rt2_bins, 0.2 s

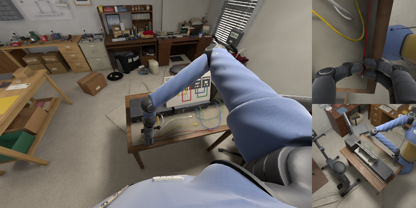R 469 -30 34, 0 12 -99, -100 -1 0, 2, tips 0 -14 159, 15 9 160, -15 12 161. Base. Camera 134 -23 810, 65 -15 -75, -23 -97 0

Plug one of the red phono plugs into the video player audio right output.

0 130 122 153 128 128 121 255 128 127 129 128 129 129 128 129 129 128 128 128
